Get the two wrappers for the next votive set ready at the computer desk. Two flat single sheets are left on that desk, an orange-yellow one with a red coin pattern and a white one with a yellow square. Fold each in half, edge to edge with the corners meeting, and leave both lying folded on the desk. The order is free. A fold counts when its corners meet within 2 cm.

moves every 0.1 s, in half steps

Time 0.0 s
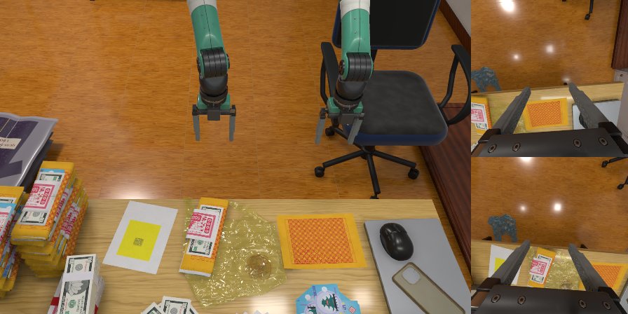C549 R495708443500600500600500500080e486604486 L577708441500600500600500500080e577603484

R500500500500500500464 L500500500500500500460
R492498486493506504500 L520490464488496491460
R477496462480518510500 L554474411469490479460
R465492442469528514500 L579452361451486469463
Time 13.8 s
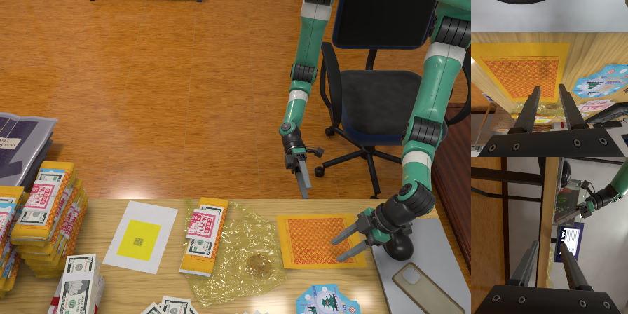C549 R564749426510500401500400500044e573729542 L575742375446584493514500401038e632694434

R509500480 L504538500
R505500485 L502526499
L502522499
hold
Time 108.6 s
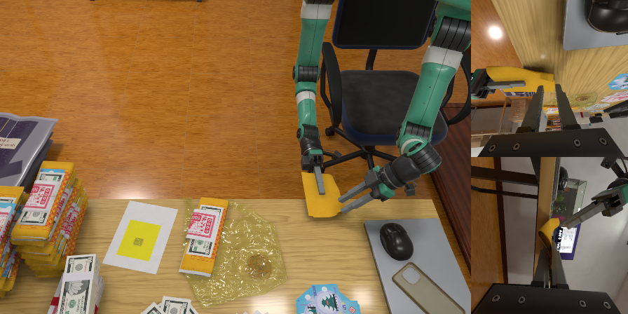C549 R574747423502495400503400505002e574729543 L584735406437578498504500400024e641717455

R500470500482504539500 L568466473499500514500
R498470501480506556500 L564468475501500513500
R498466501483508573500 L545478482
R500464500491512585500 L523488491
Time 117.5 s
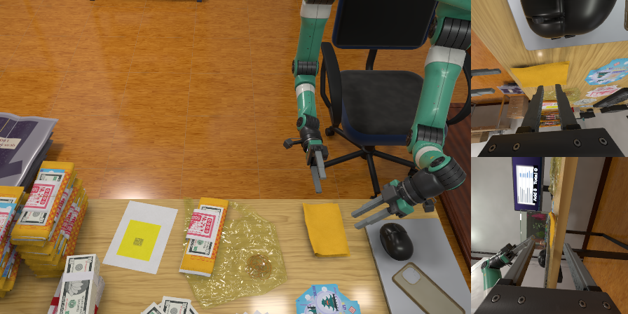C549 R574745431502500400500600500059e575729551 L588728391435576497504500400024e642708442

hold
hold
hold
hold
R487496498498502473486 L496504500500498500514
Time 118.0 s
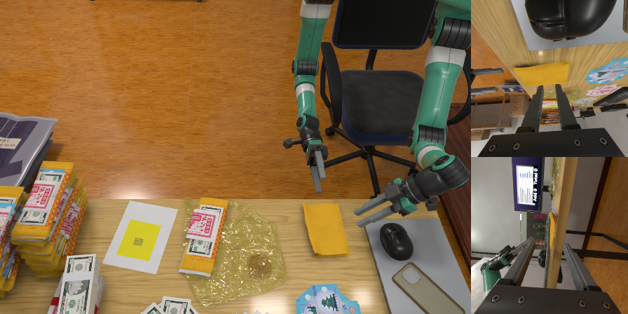C549 R574745431502500400500600500059e575729551 L589728391435576498503500400024e643708442

R473490498495504445500 L489506505501496497500
R463486497491504424500 L484506508
R461486498490504417500 L482506509501496497500
R462486499490502417500 L482506509501494497500
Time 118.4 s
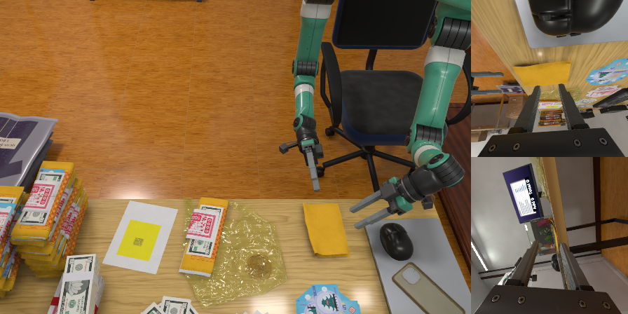C549 R569743430500496400536593496045e575729551 L586729392436577497505500400038e642709443

R464486498490502417500 L484506508501494497500
R465486500490500417500 L482504509501494497500
R466488502490498417500 L484504508501494497500
R469488503488496418500 L484504508
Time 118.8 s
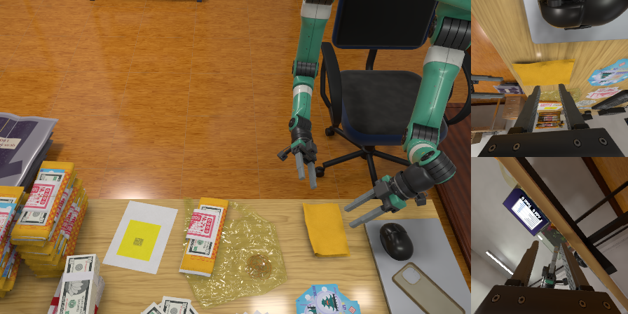C549 R563741430496492400576564492045e575729550 L583729393437578495509501400038e640710445

R472490503488494418500 L483504510501494497500
R473492502489494420500 L483504510
R475494501490492422500 L483504510501494497500
R478496502492490425500 L485504509
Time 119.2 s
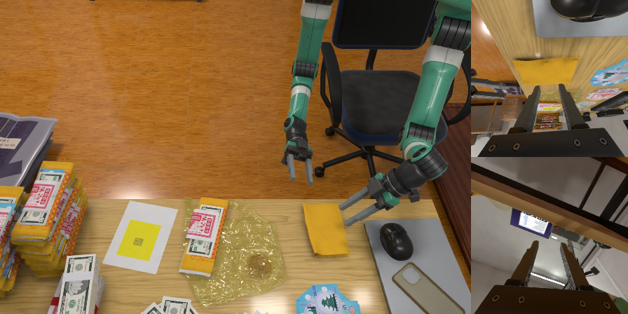C549 R558739430495488401597521493045e574729549 L580730395439579493512501401038e638711447

R480496502492490425500 L485504509501494497500
R483498503493488427500 L483504510500494500500
R485500502495488426500 L483504510499494498500
R488504503496488428500 L483504510500494500500
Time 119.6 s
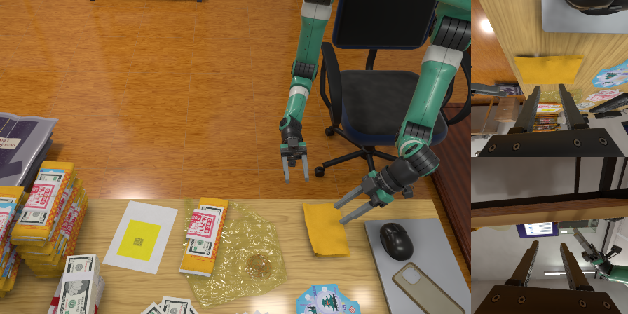C549 R555739431496487401597478499045e574729548 L577731397440579491516501401038e637711448

R488504503499488428500 L483502510499494498500
R489508502500486430500 L483504510
R490510503501486432500 L484502512499494498500
R492514502502486431500 L484502512
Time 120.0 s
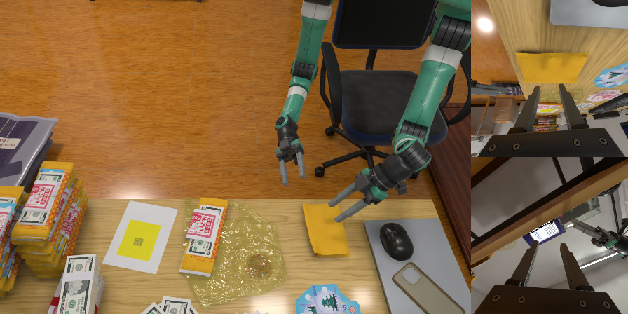C549 R553740431499488401580440506045e573729547 L574731398441580489519500402038e635712450

R495514503505488431500 L486502511500494500500
R495518503505488431500 L486502511502494499500
R495520503508488432500 L484502512500494500500
R495524503510488431500 L484500512500494500500
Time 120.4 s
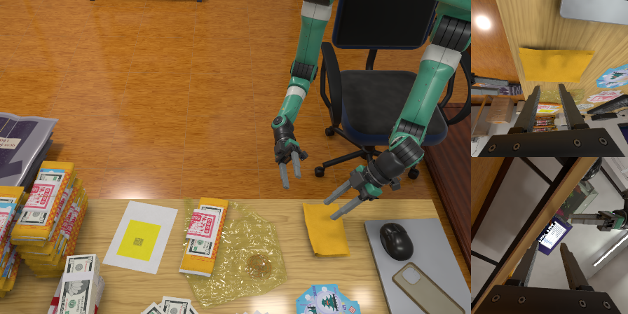C549 R552743432502491400549413508045e573729547 L572732400441580487522500403038e633713452

R497524502511488433500 L484502512500494500500
R496528505512490432500 L484502512500494500500
R496528505513492436500 L486502511500494500500
R496520505510496454500
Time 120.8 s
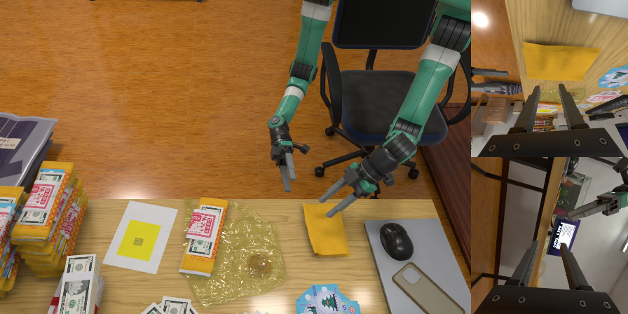C549 R551748432506498400510401503045e572729546 L569732402442580485526500403038e632714454

R498510501507498477500
R500504500
hold
hold
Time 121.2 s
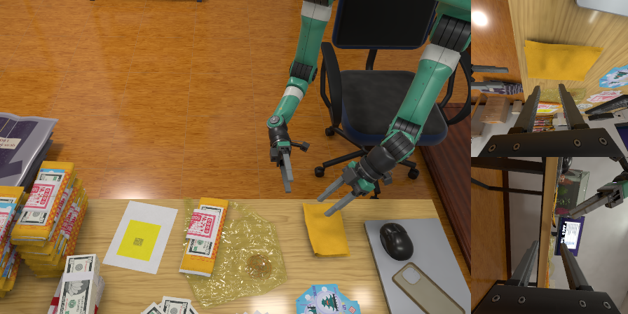C549 R551749432507500400500400500045e572729546 L569732403442580484526500404038e632714455

B500499500
B503496501
B507490501
B512482502
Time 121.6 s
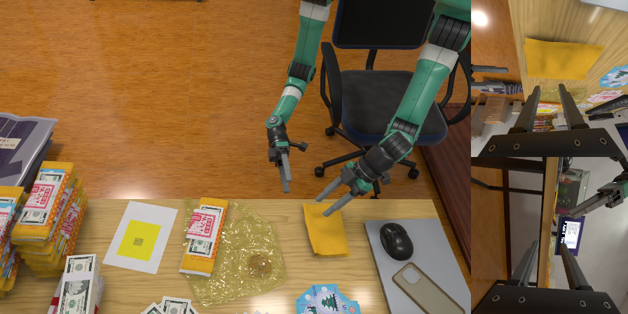C549 R549749432507500400500400500045e570729546 L566732403442580484527500404038e630714455

B517473503
B522465504
B526459505
B530454505
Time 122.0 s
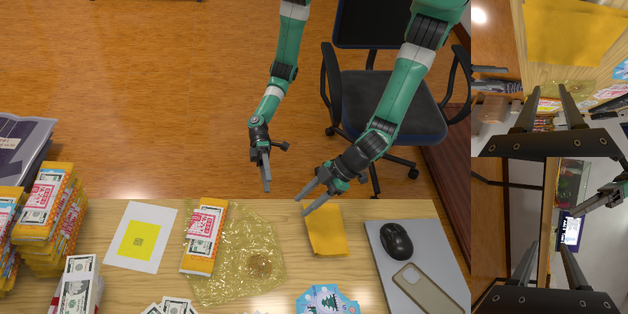C549 R533749433508500400500400500045e555729546 L550732403442580484528500404038e616714455

B534449506
B537444506
B539440507
B540438507
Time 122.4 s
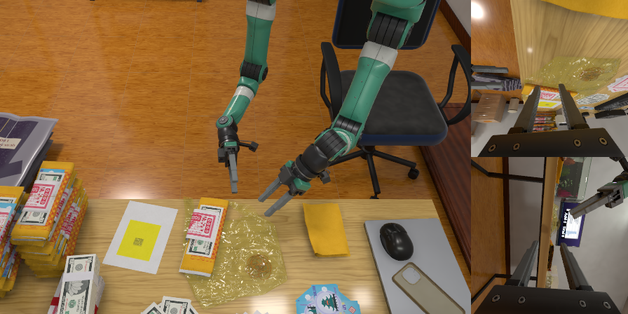C549 R507749432510500400500400500045e528729546 L525732403442580482529500404038e590714456

B541437507
B541437507
B540438507
B539440507
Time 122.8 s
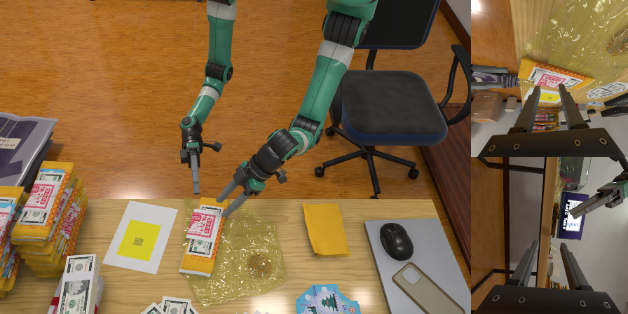C549 R478749431512500401500400500045e497729545 L497732402443580481531500405038e561714457

B538443506
B535447506
B532451506
B528457505
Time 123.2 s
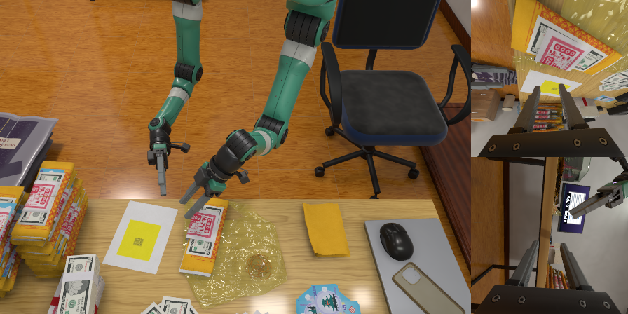C549 R454749429513500401500400500045e470729544 L473732401443580480533500406038e536714457

B524463504
B519470503
B514478503
B509486502
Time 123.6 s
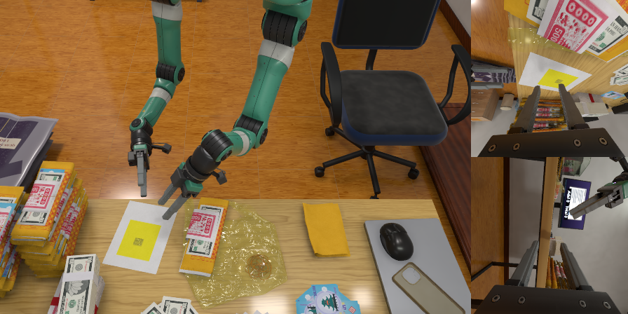C549 R441749428514500401501400500045e455729543 L461732400443580480534500406038e521714457

B504493501
hold
hold
hold
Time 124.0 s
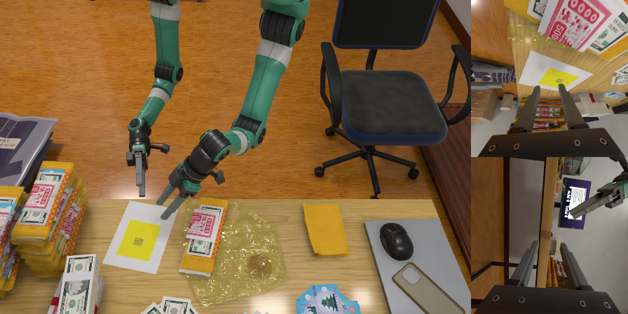C549 R441749428514500401500400500045e453729543 L460732400443580480534500406038e519714457

hold
hold
hold
hold
R500500493 L498524501499496503500
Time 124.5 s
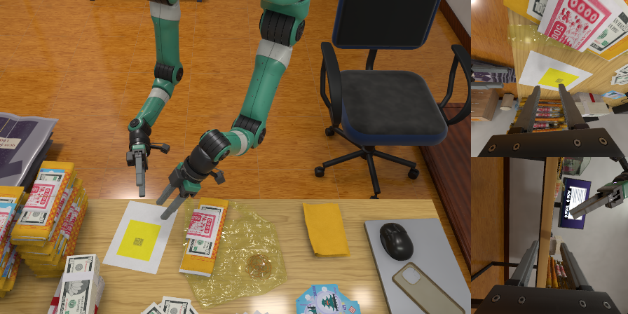C549 R441749428514500401500400500045e453729543 L460732400443580480534500406038e519714457

R500500484 L494548501498492504500
R499498479 L493568504498490504500
R500500477 L491566505498490504500
R500498477 L495552503
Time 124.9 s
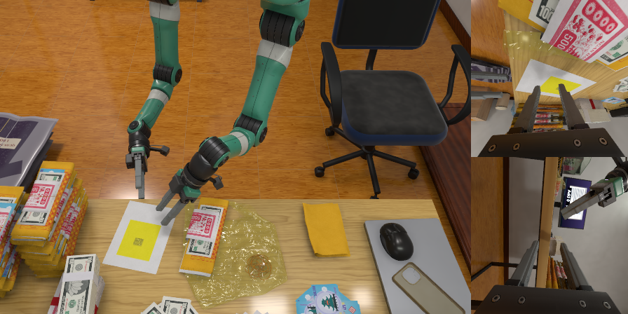C549 R440749425514500401500400500045e452729540 L459741400443578476538500408038e521718462

R498500478 L498536501
R498500485 L499526498
L500522500
L498514504500506500500
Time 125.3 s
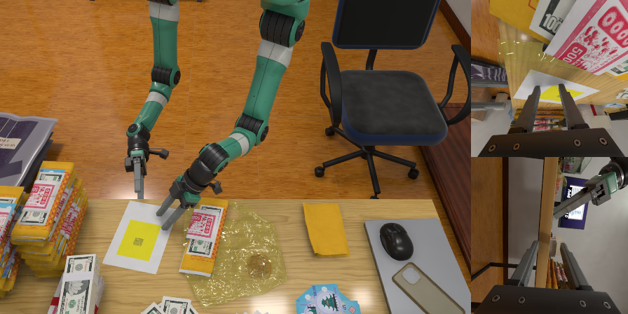C549 R440749422514500401500400500045e451728538 L459747400443578475540500408038e522719464

L495506508500512500500
R501500502 L492506514500524500500
L491506520502532499500
L489506525501540497500
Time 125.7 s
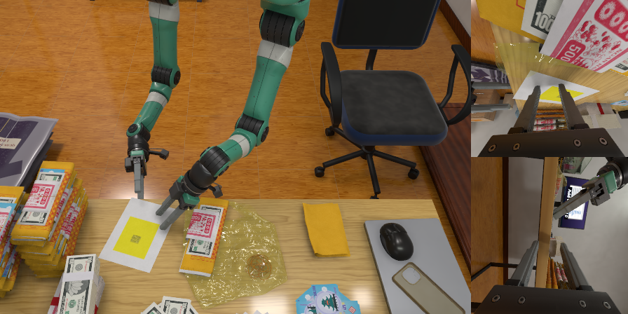C549 R440749422514500401500400500045e451728538 L458747402440577481530500404038e522719463

L490506527501544497500
L490506527501548497500
L493506527501550497500
L495506526501550497500
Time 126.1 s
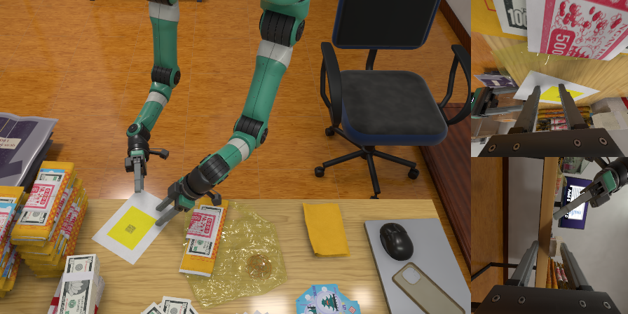C549 R440749422514500401500400500045e451728538 L456747405437578497503499400037e521715458

L495506526501550497500
L498506527501550497500
L498506527501550497500
L499506526501550497500
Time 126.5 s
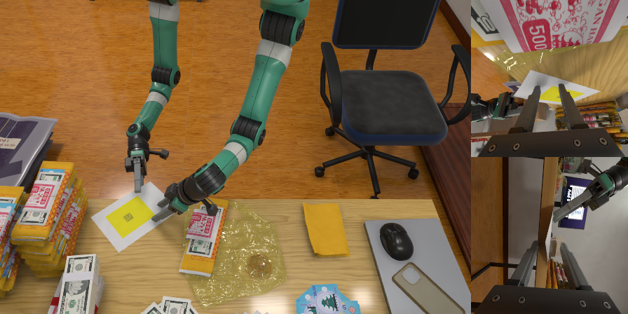C549 R440749422514500401500400500045e451728538 L455747409440578515475499403037e518710451

L500506528500550496500
L502506527500550496500
L503506528498550497500
L505506527499548498500
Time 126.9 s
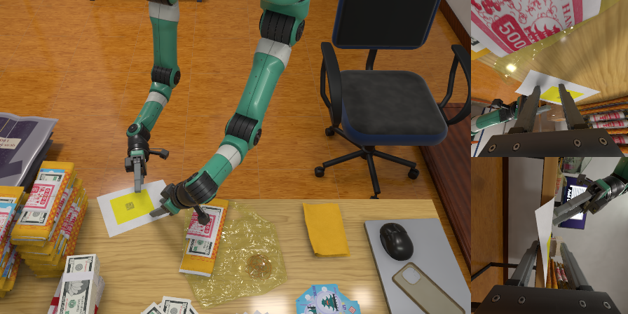C549 R440749422514500401500400500045e451728538 L455747413448579532448500415037e515703445

L506506525499542498500
R501500502 L506506522501534497500
L506506517501526497500
L506506513
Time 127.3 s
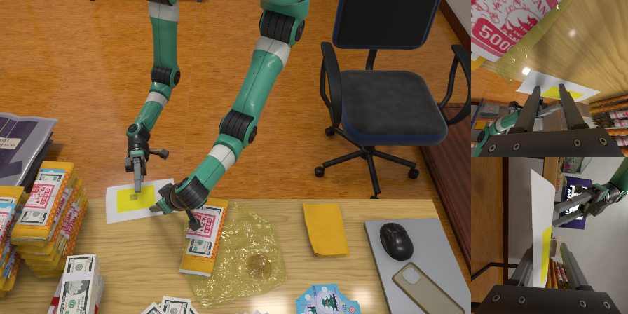C549 R440749422514500401500400500045e451728538 L455747416456580542431500428037e511696442

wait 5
R502502503
hold
hold
hold
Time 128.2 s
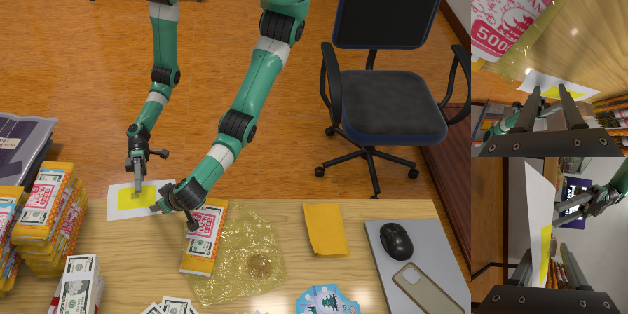C549 R440749422514500401500400500045e451728538 L455747416457580543429500430037e511695441

R501502502500500500460
R499502503500498500460
R499500503500498500460
R499500503500498500467
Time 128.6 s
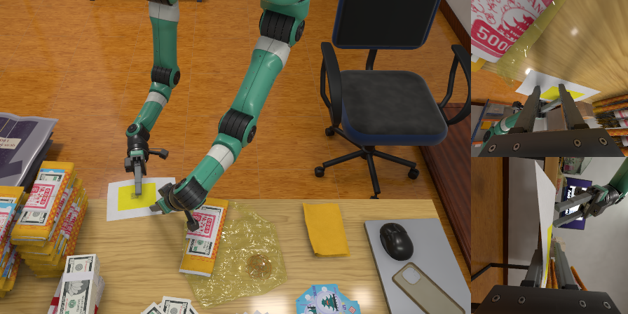C549 R440749423515500401500400500012e451728538 L455747416457580543429500430037e511695441

hold
hold
hold
hold
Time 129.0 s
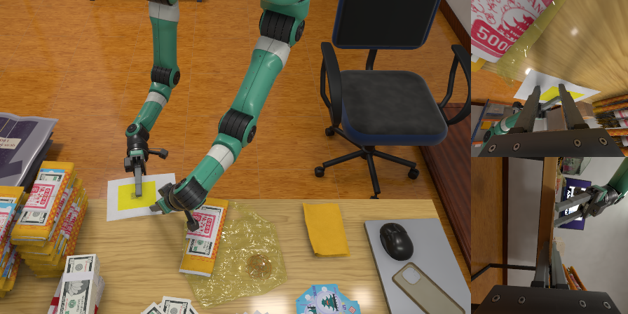C549 R440749422516500401500400500002e451728538 L455747416457580543429500430037e511695441

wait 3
R501500502 L503496505
R501496502 L504486502499500498500
R501486502 L505474490497488499500
R500476500 L508464474497474499500
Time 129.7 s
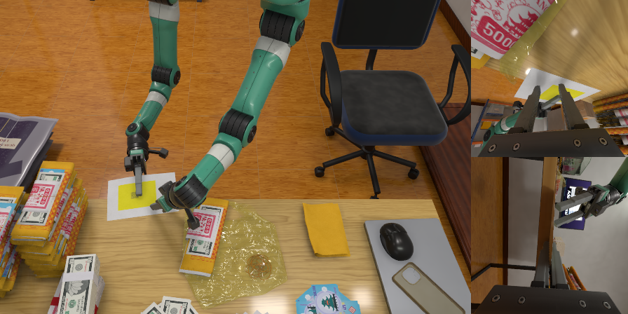C549 R440748423515500401500400500002e451728538 L456745416457580542430500429038e511696442

R500472496 L512460465497464499500
R499472491 L513458464498460501500
R501480474 L514460468498460501500
R500488453 L516460469499460503500
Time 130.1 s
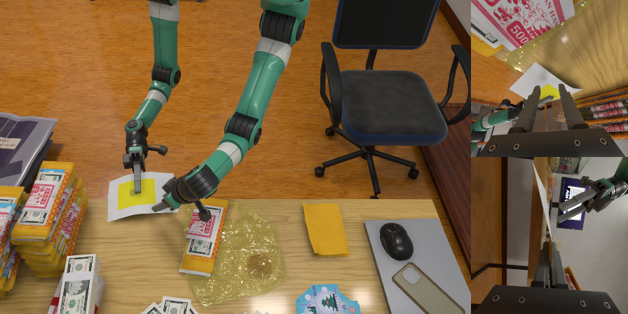C549 R440743421515500401501400500002e451728538 L458738410449581530448499415038e515701443

R499496433 L517464471499460503500
R500498423 L520466471500460504500
R499500421 L520470476500460504500
R500502427 L524472481501462506500
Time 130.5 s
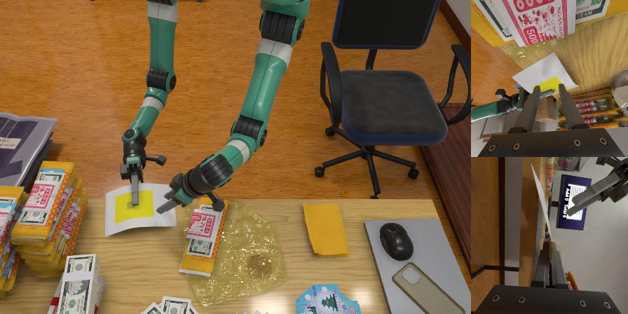C549 R440743409516500401500400500002e448725526 L461732405442580516470497405038e519705445

R501502441 L526476484502462508500
R499502456501500502500 L527478486503462510500
R502502476499500514500 L526480489503462510500
R499502491495500531500 L528482492503462510500
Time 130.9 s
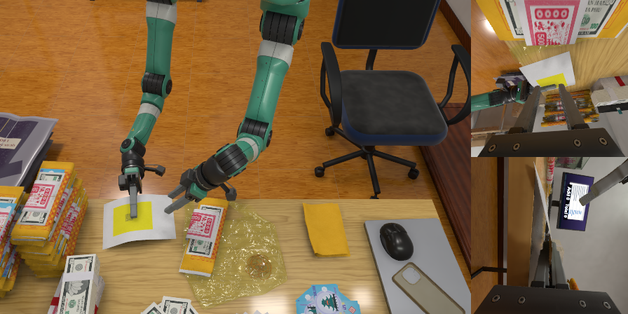C549 R441743400516500401502400500002e446722517 L466728403436576503493498400038e524710449

R501500497492500549500 L528484497505462511500
R500500500491500562500 L529486499505464511500
R502498499490500569500 L521490499502476508500
R503500501491500573500 L510494501500488504500
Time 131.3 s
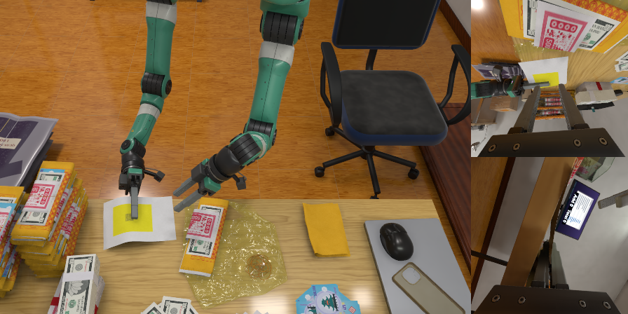C549 R441743400516500401534406506002e446722516 L471725403432572490514500401038e528715454

R503500501490500576500
R503502501489500579500
R503504501488500580500
R505506501489500582500
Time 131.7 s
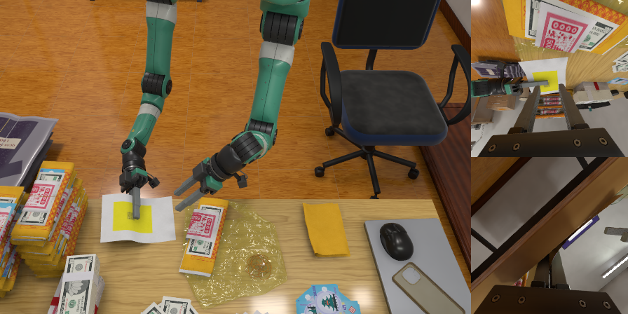C549 R441743400516500401572432512002e446722516 L471725403431572489515500401038e528715455

R505508501489500582500
R505508501489502582500
R505512501489500579500
R504512500488500577500
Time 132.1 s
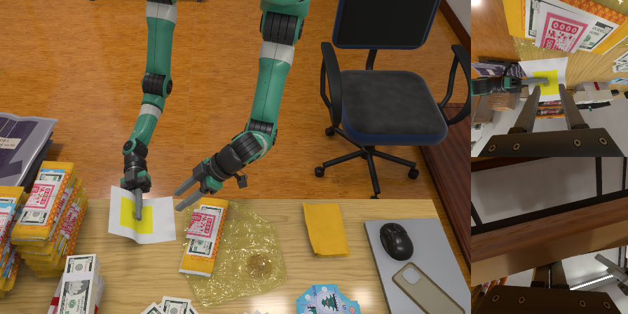C549 R442744400515500401595474515002e446722516 L471725403431572489515500401038e528715455

R507508500491500578500
R506502499492500575500
R505500501494500555500
hold
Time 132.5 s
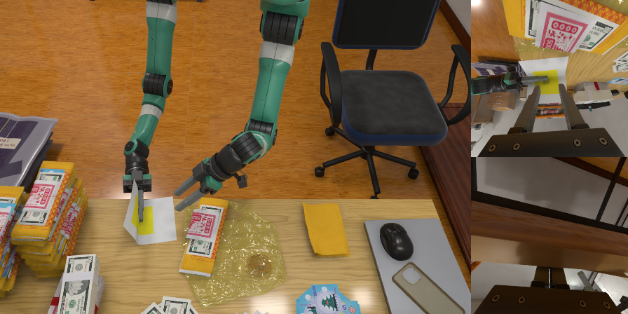C549 R443745400516501401597517516002e447722516 L471725403431572489515500401038e528715455

hold
hold
hold
R502504503496500528500
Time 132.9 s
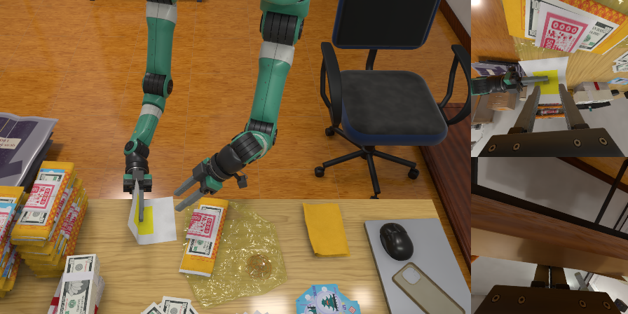C549 R443745400516500401597520516002e447722516 L471725403431572489515500401038e528715455

R505500504494500555500
R509500504490500576500
R509502504489500582500
R508504505488500584500 L500500500
